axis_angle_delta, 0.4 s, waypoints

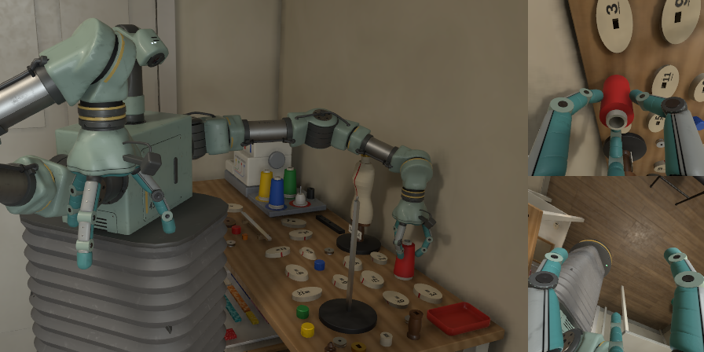R 278 -419 398, 0 0 -100, -71 -71 0, 142, tips 0 -82 147, 71 41 147, -71 41 147. L 603 424 78, 0 0 -100, -35 -94 0, 43, tips 0 30 147, 26 -15 147, -25 -15 147. Base. Camera 720 -987 696, -34 89 -29, 93 37 3

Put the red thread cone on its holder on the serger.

right position: 0.0 0.0 0.0; rotation: -0.78 0.63 0.02 0.1; index: 0.0 0.0 0.0
left position: 0.0 0.0 0.6; gripper: 2.5; thumb: 0.0 -1.6 -0.6; index: -2.0 1.1 -0.9; middle: 1.8 1.1 -0.9
base: 0.0 0.0 0.0
